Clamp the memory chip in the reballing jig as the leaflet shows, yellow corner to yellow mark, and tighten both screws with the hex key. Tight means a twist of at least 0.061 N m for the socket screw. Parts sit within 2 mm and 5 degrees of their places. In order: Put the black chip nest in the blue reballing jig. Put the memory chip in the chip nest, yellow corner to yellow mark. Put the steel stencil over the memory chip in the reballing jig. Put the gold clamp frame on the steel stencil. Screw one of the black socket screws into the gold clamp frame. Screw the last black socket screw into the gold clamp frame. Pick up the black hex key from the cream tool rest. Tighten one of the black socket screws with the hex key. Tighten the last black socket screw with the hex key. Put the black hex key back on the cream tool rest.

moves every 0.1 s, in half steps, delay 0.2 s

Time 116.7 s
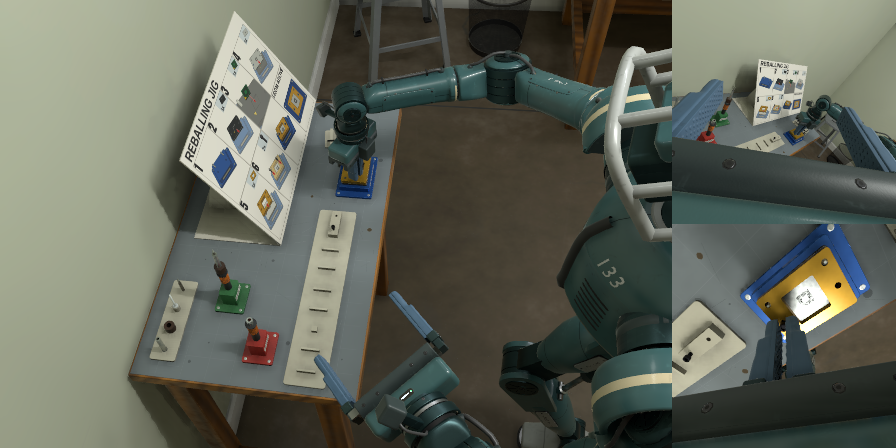C557 R485799481500600500556500583006e559741487 L488698340447508584579470553110e533767281

R500504500
hold
hold
R500502500500550500500
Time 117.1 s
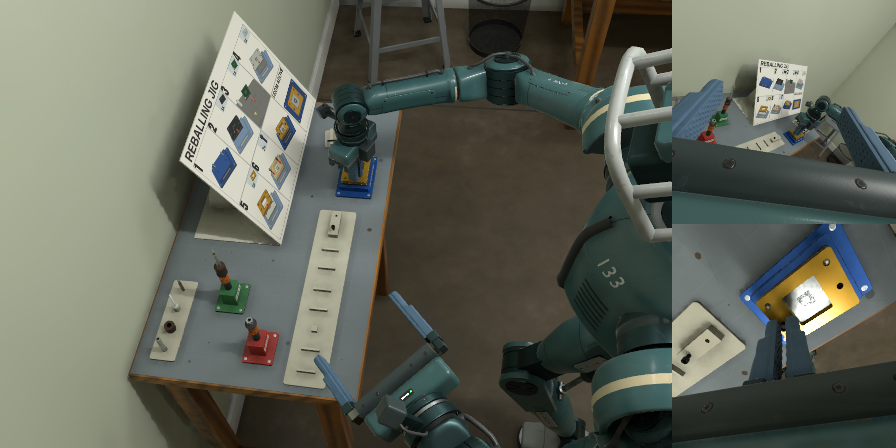C557 R485800481500600500556500583006e559741487 L488698340447508584579470553110e533767281

R500502500498598499500
R500502500498616499500
R499502502498618499500
R499502502498618499500e498506496
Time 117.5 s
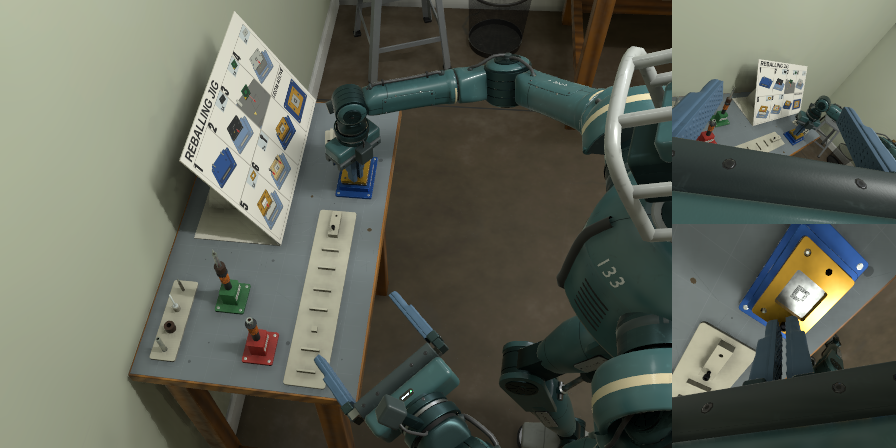C557 R485800481500600500588500547006e559743486 L488698340447508584579470553110e533767281

R499500502498618499500
R499500502498618499500
R499500502498618499500
R499500502498618499500
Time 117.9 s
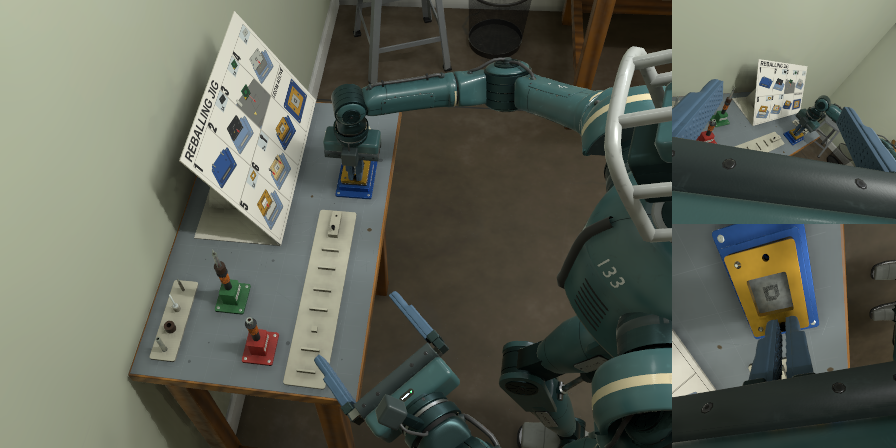C557 R484800481500600500596500472006e559744486 L488698340447508584579470553110e533767281

R499500502498618499500
R499500502498618499500
R499500502498620499500e501508496
R499500502498618499500
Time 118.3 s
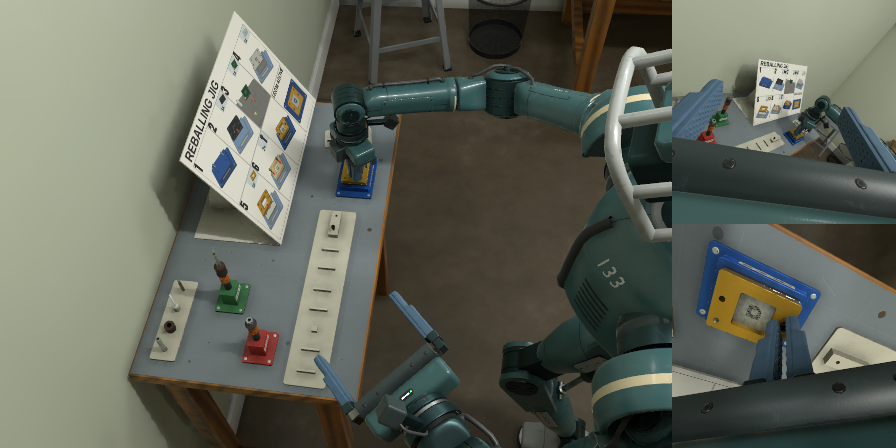C557 R484800481500600499538499407006e559747484 L488698340447508584579470553110e533767281

R501500503498618499500
R501500503500618500500
R499498502500618500500
R499498502498616499500
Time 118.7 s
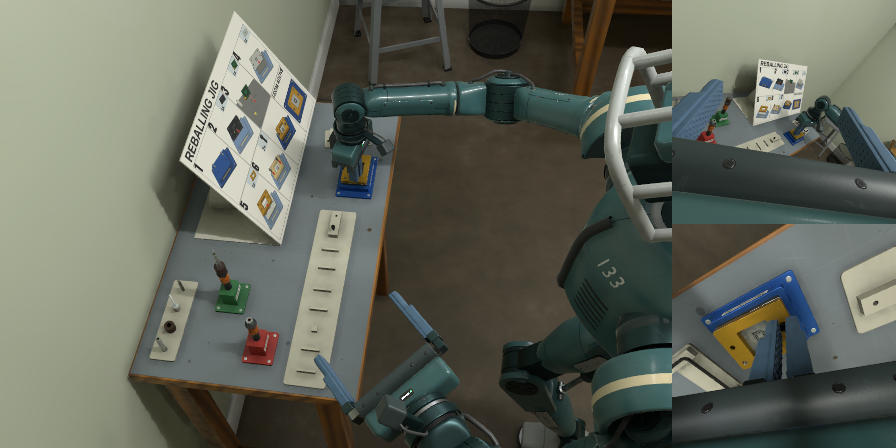C557 R484800481500600499450499413006e559750483 L488698340447508584579470553110e533767281

R499498502498616499500
R499498502500618500500
R499498502500618500500e501514488
R499498502500618500500
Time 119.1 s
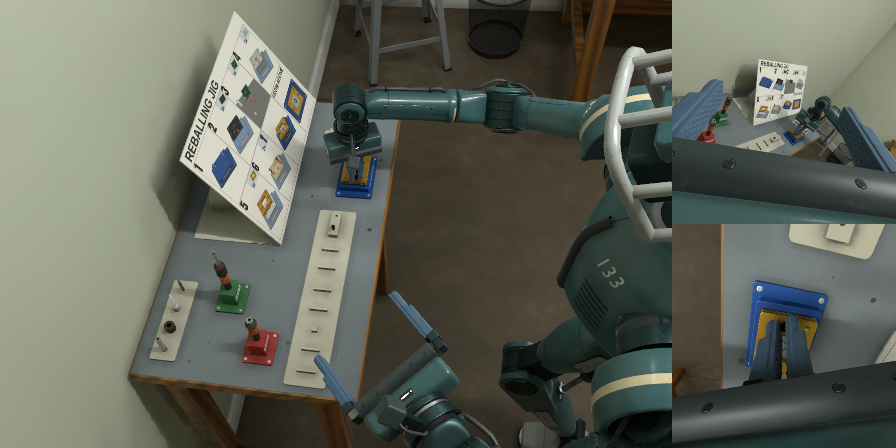C557 R485800481500600499400500496006e559755479 L488698340447508584579470553110e533767281

R499498502500608500500
R499498502500568500500
R499498502500524500514
R499498502500504500505
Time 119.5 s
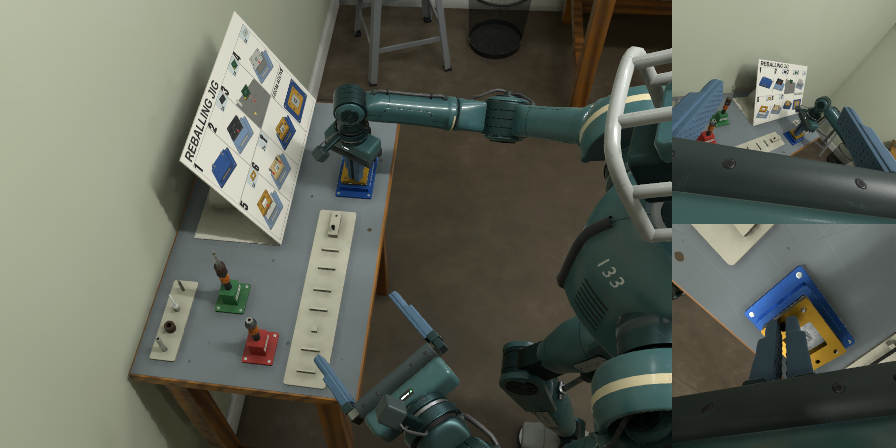C557 R485800481500600500429500570006e558758476 L488698340447508584579470553110e533767281

hold
hold
R500500500500492500500
R500500500502450501500
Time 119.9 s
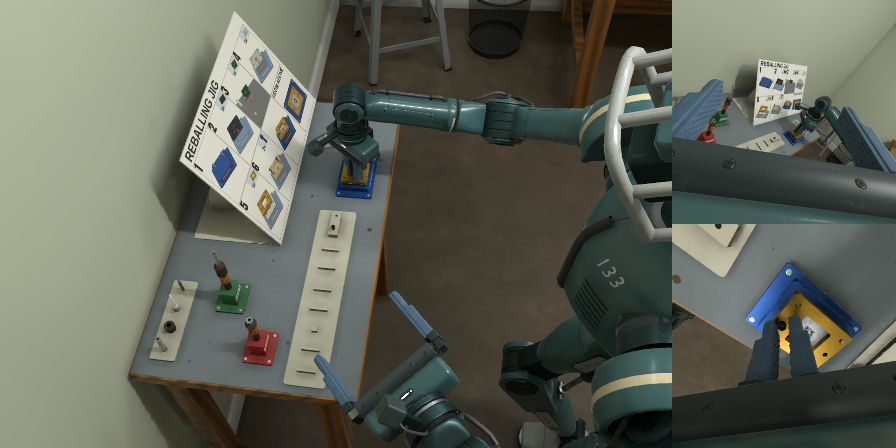C557 R485800481500600500432500574011e558758476 L488698340447508584579470553110e533767281

R500500500502406501500
R500500500500386500500
R500500500500382500500
R500500500502382501500e504478519
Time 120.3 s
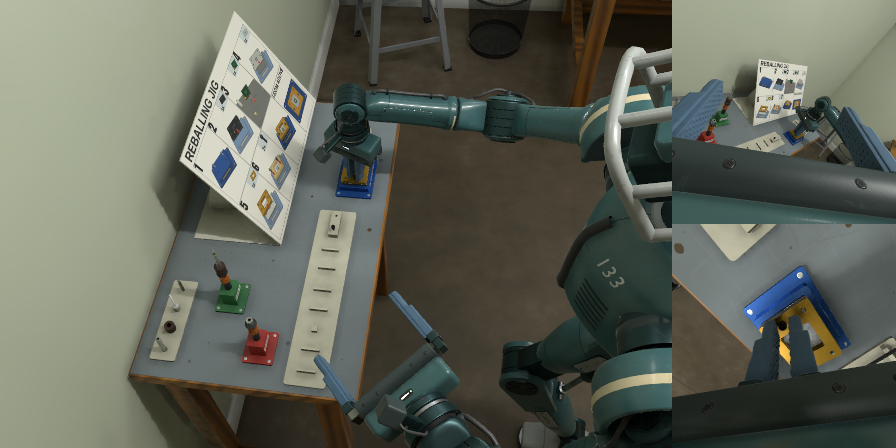C557 R485800481500600500406500534011e559755478 L488698340447508584580470553110e533767281

R500500500502382501500
R500500500500380500500
R498500499500380500500
R500500500500382500500
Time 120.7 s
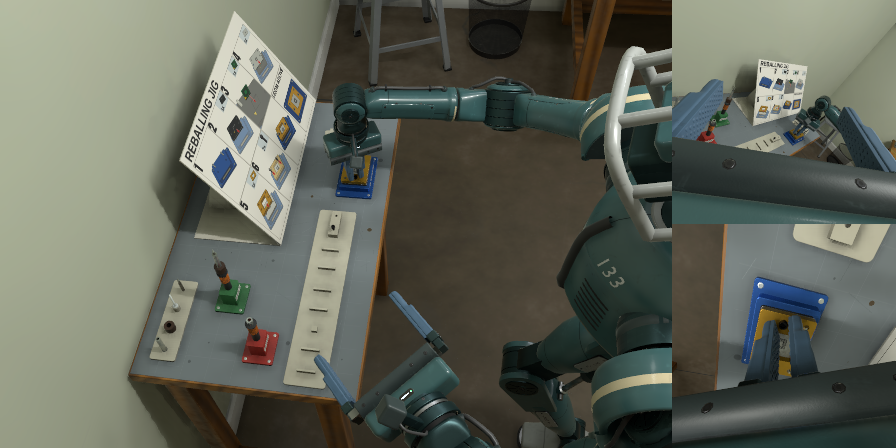C557 R485800481500600500415500448011e559751481 L488698340447508584580470553110e533767281

R501500498500382500500
R500500500502384501500
R500500500502382501500
R500500500502380501500
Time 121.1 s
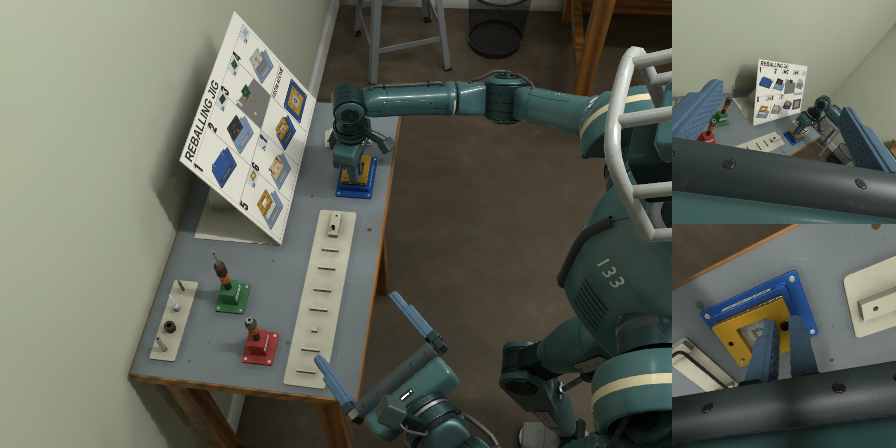C557 R484800481500600499488499401011e559748483 L488698340447508584579470553110e533767281

R500500500500382500500
R500500500500384500500e499482509
R500498500502382501500
R500498500502382501500
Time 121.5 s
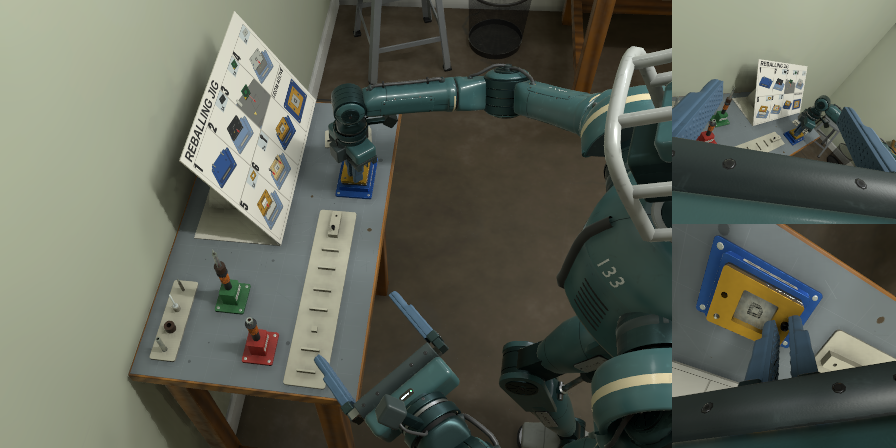C557 R484800481501600500571499429011e559745485 L488698340447508584579470553110e533767281

R501500498500382500500
R501502498500382500500
R500500500502384501500
R499498502501384503500
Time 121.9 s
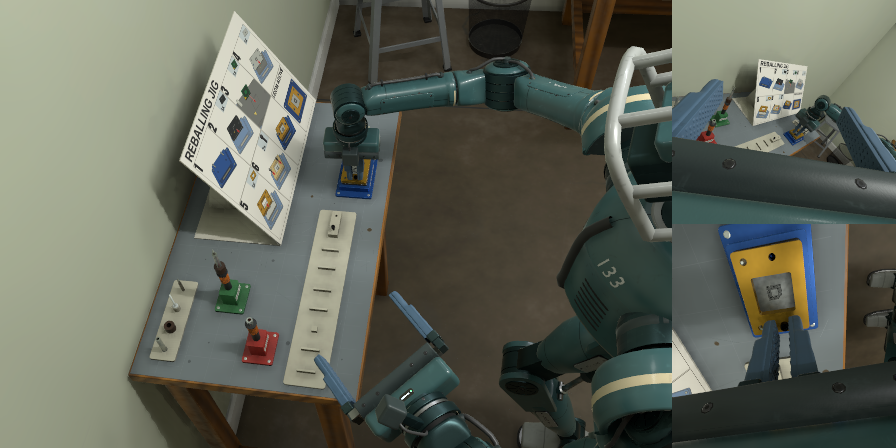C557 R485800481501600500599499511011e559743486 L488698340447508584579470553110e533767281

R500500500499392502500
R501500498500432500500
R500500500
R500500500500496500500
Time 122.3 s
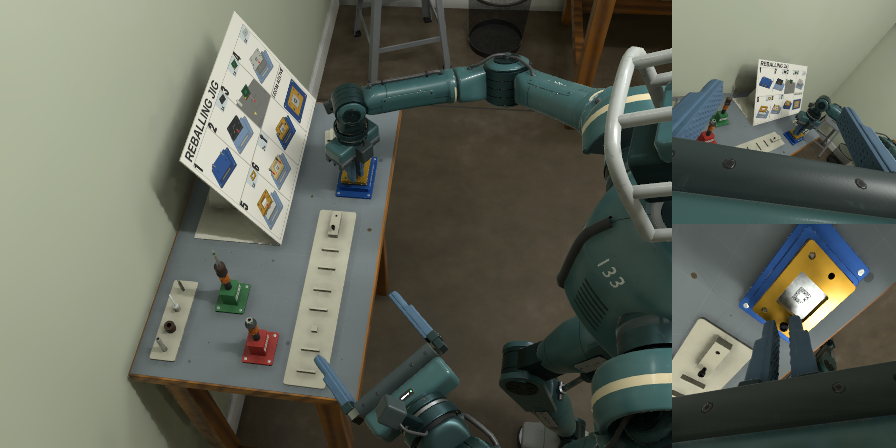C557 R485800481500600500560500580011e559741487 L488698340447508584580470553110e533767281

hold
hold
R498502499
R498504499500500500489
hold
